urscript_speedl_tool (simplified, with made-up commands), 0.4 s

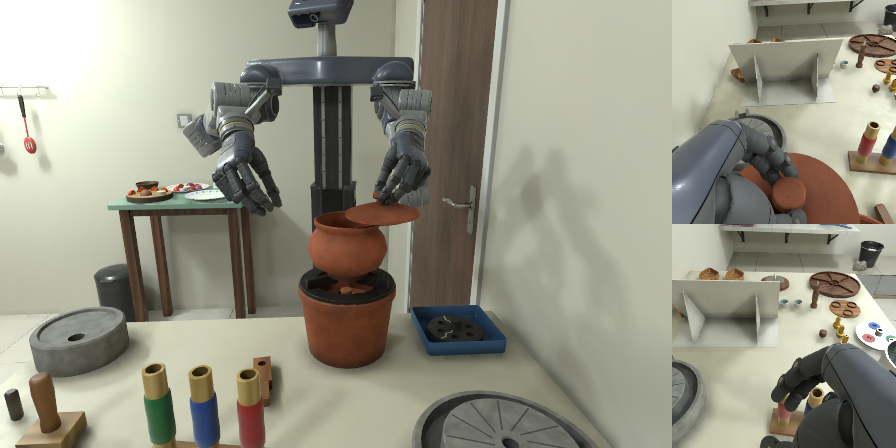R -111 152 659, 52 84 -16, -29 -1 -96, 30, tips 15 24 124, 24 69 126, 6 69 125, -10 40 66, -21 39 59. L 89 162 771, -51 84 -18, -33 0 95, 23, tips 15 -27 124, 24 -66 126, 6 -64 125, -10 -43 56, -22 -42 51. Base. Camera 1315, 0 28 96, 100 1 0

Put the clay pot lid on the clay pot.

right: speedl(in_tool([-0.001, 0.000, 0.000, 0.00, 0.00, 0.00]), a=5)
right: rq_move(174)
right: set_thumb([0.000, 0.000, 0.000])
right: set_index([0.000, 0.000, 0.000])
right: set_middle([0.000, 0.000, 0.000])
right: set_ring([0.000, 0.000, 0.000])
right: set_little([0.000, 0.000, 0.000])
left: speedl(in_tool([0.073, 0.155, 0.045, -0.11, -0.01, 0.16]), a=5)
left: rq_move(233)
left: set_thumb([0.000, 0.000, 0.000])
left: set_index([0.000, 0.000, 0.000])
left: set_middle([0.000, 0.000, 0.000])
left: set_ring([0.000, 0.000, 0.000])
left: set_little([0.000, 0.000, 0.000])
set_base([0.000, 0.000, 0.000])
